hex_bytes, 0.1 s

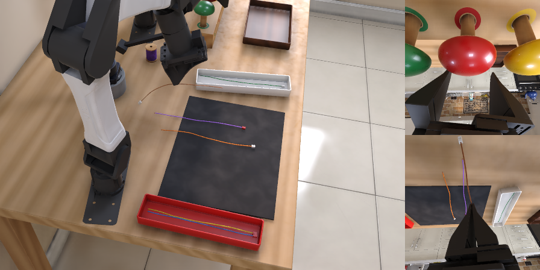R -28 693 776, 31 95 1, -4 0 100, 2. L 111 687 1145, 61 78 -8, 32 -15 94, 75. Camera 794, 4 75 66, 100 -5 0

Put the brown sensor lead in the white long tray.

8037FA7FF800800800F9B800800800800800800000
